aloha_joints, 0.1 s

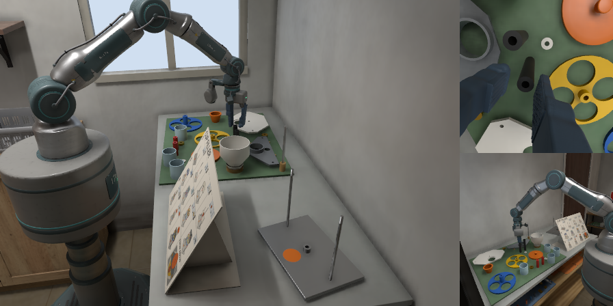R joints -23 52 79 0 50 -35, 636 255 127, 0 0 -100, -85 53 0, 32. Torso joints 243. Base. Camera 433 -1072 733, 12 86 -49, 99 -15 -1
[-0.398, 0.902, 1.372, -0.002, 0.869, -0.612, 0.35, 0.243, 0.000, 0.000, 0.000]

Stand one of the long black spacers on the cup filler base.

[-0.396, 0.922, 1.367, -0.001, 0.851, -0.614, 0.35, 0.243, 0.000, 0.000, 0.000]
